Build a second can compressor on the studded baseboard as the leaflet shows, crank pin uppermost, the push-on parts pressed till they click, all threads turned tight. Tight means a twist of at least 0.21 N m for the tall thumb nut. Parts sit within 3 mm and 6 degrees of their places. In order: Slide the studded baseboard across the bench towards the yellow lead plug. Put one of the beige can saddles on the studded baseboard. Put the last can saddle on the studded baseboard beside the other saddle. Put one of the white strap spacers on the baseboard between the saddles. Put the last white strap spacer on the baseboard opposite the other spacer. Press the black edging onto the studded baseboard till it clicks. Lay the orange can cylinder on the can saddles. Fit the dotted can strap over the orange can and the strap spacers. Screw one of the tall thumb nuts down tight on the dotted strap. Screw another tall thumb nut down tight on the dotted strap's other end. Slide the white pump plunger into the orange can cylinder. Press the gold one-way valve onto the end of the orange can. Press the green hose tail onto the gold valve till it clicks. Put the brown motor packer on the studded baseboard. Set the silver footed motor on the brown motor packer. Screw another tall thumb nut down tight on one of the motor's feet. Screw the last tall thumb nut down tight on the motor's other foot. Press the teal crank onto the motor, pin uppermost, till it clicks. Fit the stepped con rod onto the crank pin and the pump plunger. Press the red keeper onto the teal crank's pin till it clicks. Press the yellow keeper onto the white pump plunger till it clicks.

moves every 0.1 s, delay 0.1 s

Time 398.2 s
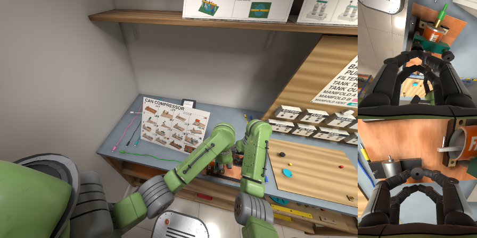C548 R582673331500600500406500534020t518482646i518518647m482506642r482495642e558634262 L552656313526597501499499600000t518504645i518495646m482495646r482505646e477624271

R501500500500505500500t501515494i500479492r500507497
Rm500493497
Ri500480492
Rt500511496i500485495m500495498r500505498
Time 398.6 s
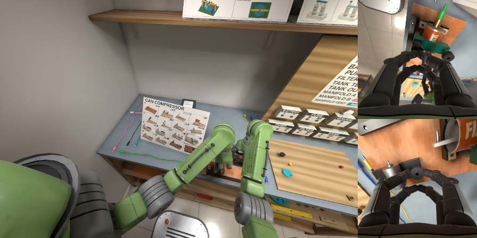C548 R583673331500600500411500547020t519482647i518518647m482506642r482495642e559635262 L552656313526597501499499600000t518504645i518495646m482495646r482505646e478624271

R499500500500498500500t500504499i500495498m500498499r500502499
R499500500500496500500t500499500i500501500m500501500r500499500
R498500501500491500500t500499500i500501500m500501500r500499500
R498500501500486500500t500498500i500501500m500502500r500498500
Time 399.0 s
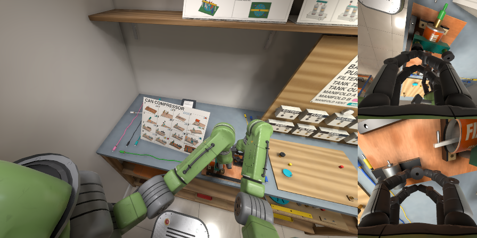C548 R583673331500600500410500544023t519481647i518520647m482508643r482494643e559635262 L552656313526597501499499600000t518504645i518495646m482495646r482505646e477624271

R496500501500477500500t500498500i500502500m500502500r500498500
R495500501500468500500t500495500i500505500m500508501r500492501
R493500500500457500500i500505499m500511502r500488502
R492500499500449500500i500502500m500511503r500488503
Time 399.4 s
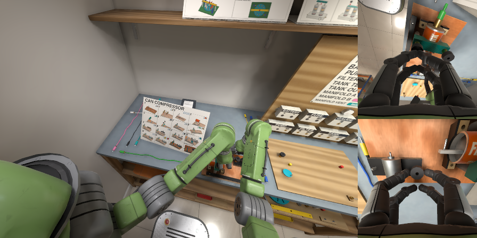C548 R582673331500600500401500513029t519478647i518522647m482511643r482491643e558634262 L552656313526597501499499600000t518504645i518495646m482495646r482505646e477624271

R491500497500445500500t500500499m500508503r500491503
R492500496500443500500i500499500m500505502r500494502
R494500494500444500500t500501500
R494500493500444500500m500502500
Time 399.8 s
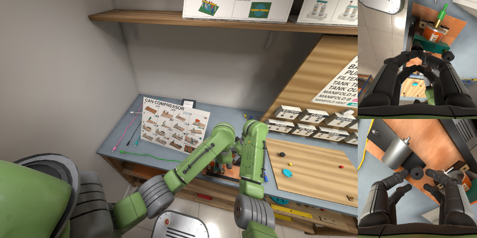C548 R578673330500600500421500439033t519476646i518525647m482522647r482478646e557631260 L552656313526597501499499600000t518504645i518495646m482495646r482505646e478624271

R496500492500444500500
R498500492500444500500r500499500
R500500492500444500500
R501500492500444500500
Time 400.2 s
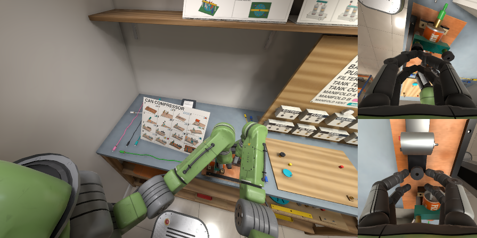C548 R577673327500600500490500400032t519476647i518524647m482524647r482477647e555628256 L552656313526597501499499600000t518504645i518495646m482495646r482505646e478624271

R503500492500444500500
R504500492500444500500
R506500493500444500500
R507500495500446500500
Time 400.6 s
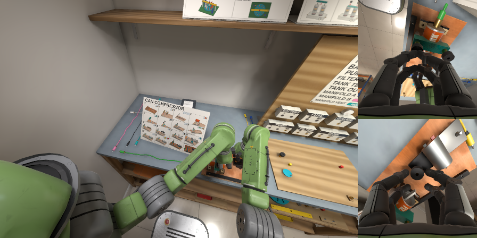C548 R578673324500600500566500425032t519476647i518524647m482524647r482476647e554624252 L552656313526597501499499600000t518504645i518495646m482495646r482505646e478624271

R505500497500456500500
R504500499500470500500
R502500500500485500500
R501500500
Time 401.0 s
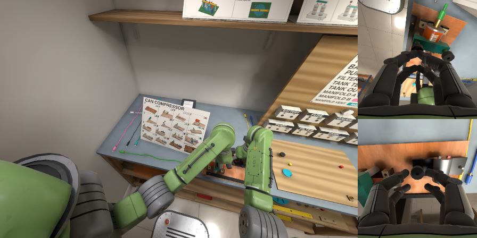C548 R580673322500600500598500479032t519476647i518524647m482524647r482476647e555621250 L552656313526597501499499600000t518504645i518495646m482495646r482505646e478624271

hold
R500500500499500500500
hold
R500500500500500500500
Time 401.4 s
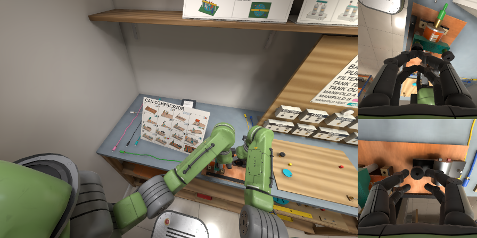C548 R580673322500600500599500483032t519476647i518524647m482524647r482476647e555621251 L552656313526597501499499600000t518504645i518495646m482495646r482505646e478624271

hold
hold
R500500500500501500500t500503500i500497500m500497500r500503500
R499500500500502500500t500505500i500495500m500495500r500505500
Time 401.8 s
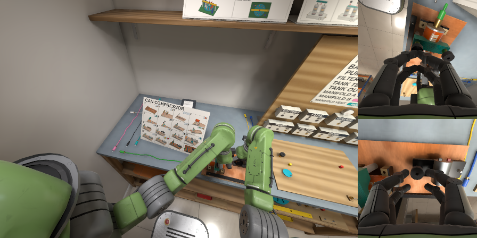C548 R580673322500600500599500483032t519476647i518524647m482524647r482476647e555621251 L552656313526597501499499600000t518504645i518495646m482495646r482505646e478624271

R499500500500503500500t500505500i500495500m500495500r500505500
R499500500500505500500t500505500i500495500m500495500r500505500
R499500500500509500500t499500500i500499500m500495500r500505500
R498500501500514500500t500508497i500488496m500490497r500510497
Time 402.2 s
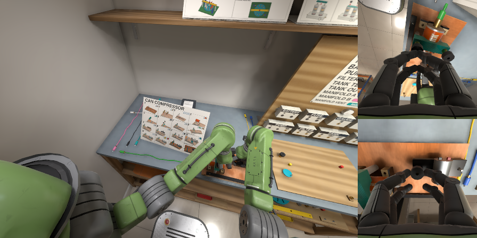C548 R580673322500600500598500479025t519480647i518521647m482519647r482481647e555621251 L552656313526597501499499600000t518504645i518495646m482495646r482505646e478624271

R497501502500523500500t500516493i500478490m500481491r500519491
R495500503500532500500t500522490i500470486m500475487r500525487
R495500504500543500500m500482490r500518490
R494499506500551500500t500522491
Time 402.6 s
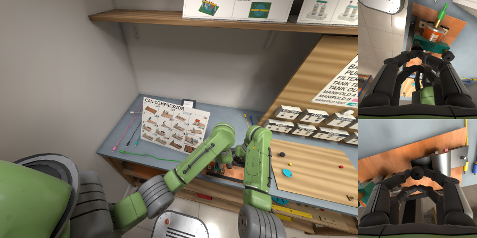C548 R579674323500600500586500449021t518482646i518518646m482506642r482494642e554623251 L552656313526597501499499600000t518504645i518495646m482495646r482505646e478624271

R495499507500555500500i500471487
R497500508500556500500
R498500508500557500500
R500500508500556500500t501520491i500471487m500486493r500514493
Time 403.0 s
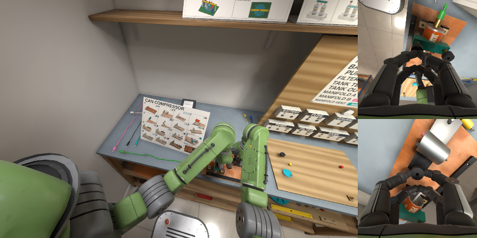C548 R577674326500600500526500403020t518482646i518519646m482505642r482495641e555627254 L552656313526597501499499600000t518504645i518495646m482495646r482505646e478624271

R502500508500556500500i499472488m500487494r500513494
R503500507500555500500t500519492i499473488
R505500506500556500500i499473488m500488494r500512494
R506500506500556500500t500518492i499474488r500511494
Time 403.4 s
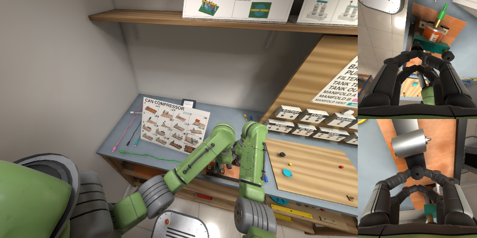C548 R577674329500600500447500415020t518482646i518519646m482505642r482495642e556630258 L552656313526597501499499600000t518504645i518495646m482495646r482505646e478624271

R507500504500556500500t501518493i499475489m500489495r500511495
R508500502500556500500t501517493i499476490m500490495r500510495
R508500501500556500500i499476490
R508500500500554500500t500517493i499477490r500509495e503503504
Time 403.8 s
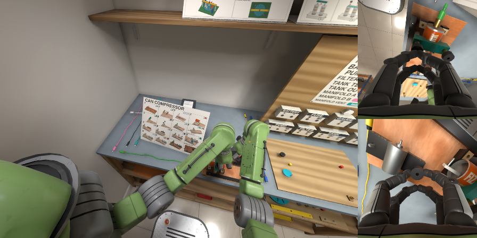C548 R580674331500600500402500481021t518482646i518519646m482506642r482494642e557633261 L552656313526597501499499600000t518504645i518495646m482495646r482505646e477624271

R506500499500543500500i499477491m500491496r500509496e502501502
R504500498500529500500e501500501
R502500499500515500500t500516494i499477491e501500500
Ri499477491
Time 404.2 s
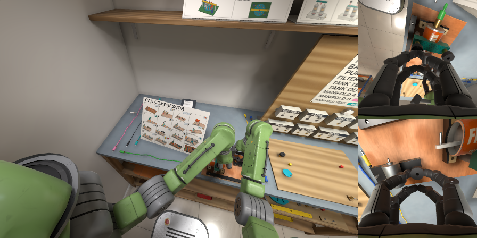C548 R583673331500600500409500542021t518482646i518519647m482506642r482494642e559634262 L552656313526597501499499600000t518504645i518495646m482495646r482505646e477624271

Ri499478491r500508496
Rt500515494i499478491m500492496
Rt500512496i499484494m500494497r500506497
R499500500500498500500t500504499i500494498m500498499r500502499
R499500500500496500500t500499500i500501500m500501500r500499500
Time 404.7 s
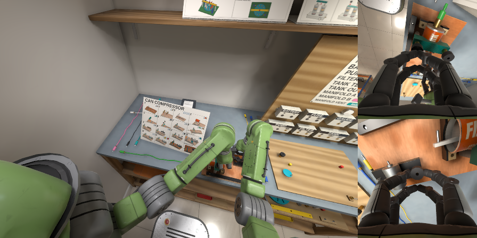C548 R583674331500600500411500546021t518482647i518519647m482506642r482494642e559634262 L552656313526597501499499600000t518504645i518495646m482495646r482505646e478624271

R498500501500492500500t500499500i500501500m500501500r500499500
R498500501500486500500t500499500i500501500m500502500r500498500
R496500501500477500500t500498500i500502500m500502500r500498500
R495500501500468500500t500495499i500505500m500508501r500492501
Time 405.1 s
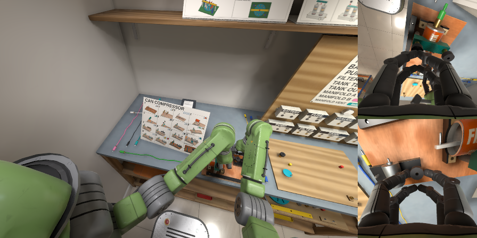C548 R582673331500600500406500535026t518479647i518521647m482508643r482492643e558634262 L552656313526597501499499600000t518504645i518495646m482495646r482505646e478624271

R493500500500457500500t500495499i500505499m500512502r500488502
R492500499500448500500t500497500i500502500m500512503r500488503
R491500498500444500500t500501500m500509503r500491503
R492500496500444500500i500499500
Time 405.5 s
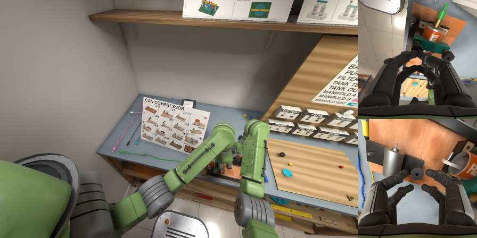C548 R580674331500600500403500476035t518474646i518525646m482518645r482482644e557632261 L552656313526597501499499600000t518504645i518495646m482495646r482505646e478624271

R494500494500444500500m500503501r500497501
R495500493500444500500
R496500493500444500500
R497499492500443500500
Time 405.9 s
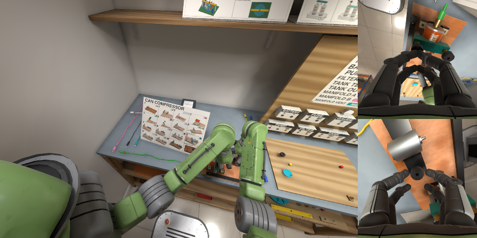C548 R577674329500600500451500413033t518476646i518524646m482523647r482477646e556629257 L552656313526597501499499600000t518504645i518495646m482495646r482505646e478624271

R499499491500444500500
R501500491500444500500
R503500492500444500500
R505500493500444500500
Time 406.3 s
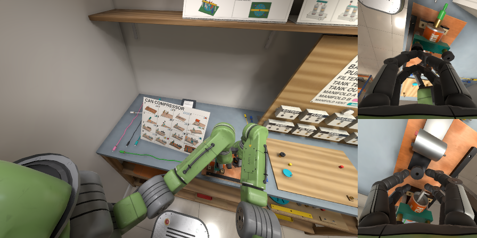C548 R577673325500600500531500405033t518476646i518524646m482524647r482476646e555625253 L552656313526597501499499600000t518504645i518495646m482495646r482505646e478624271

R506500494500444500500
R507500495500446500500
R506500497500456500500
R504500499500470500500
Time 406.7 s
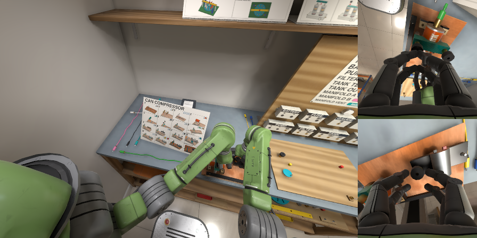C548 R579673323500600500590500457033t518476646i518524646m482524647r482476646e554622251 L552656313526597501499499600000t518504645i518495646m482495646r482505646e478624271

R502501499500485500500
hold
R500500500
hold
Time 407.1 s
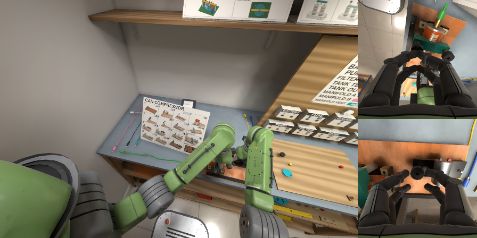C548 R580674322500600500599500483033t518476646i518524646m482524647r482476646e555620250 L552656313526597501499499600000t518504645i518495646m482495646r482505646e478624271

Rt500502500i500497500m500497500r500502500
Rt500505500i500495500m500495500r500505500
R500500500500502500500
R499500500500504500500t500505500i500495500m500495500r500505500
R499500500500505500500t500499500i500501500m500495500r500505500
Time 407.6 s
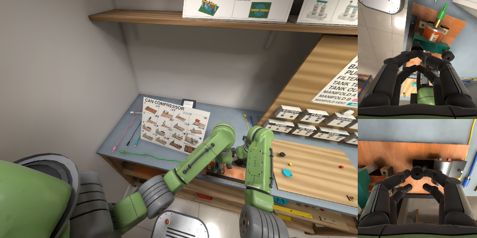C548 R580674322500600500598500481026t518479647i518521647m482519647r482481646e555620250 L552656313526597501499499600000t518504645i518495646m482495646r482505646e478624271

R499500500500508500500t500505498i500493498m500494498r500506498
R498500501500514500500t500513495i500482493m500485493r500515493
R496500502500523500500t500520492i500472488m500476488r500523488
R495500503500532500500t500521491i500471486m500479489r500521489
